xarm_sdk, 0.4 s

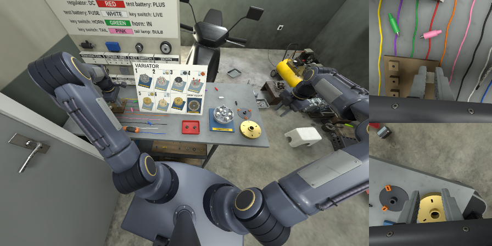R 566 -357 143, 0 0 -100, -82 -58 0, 34. L 406 560 77, 1 0 -100, -95 -33 -1, 13. Base. Head 17 59. Camera 39 21 677, 50 15 -85, 29 -96 0
right.set_servo_cartesian([566.4, -357.2, 142.9, -179.8, 0.1, -54.7])
right.set_gripper_position(265)
left.set_servo_cartesian([405.9, 559.6, 76.7, -179.7, 0.0, -71.0])
left.set_gripper_position(103)
base.move(0.0, 0.0, 0.0)
head.move(16.8, 58.6)

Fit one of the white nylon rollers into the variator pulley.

right.set_servo_cartesian([566.3, -357.7, 142.8, -179.8, 0.1, -54.7])
left.set_servo_cartesian([386.0, 446.8, 92.8, -179.9, 0.1, -61.4])
left.set_gripper_position(81)
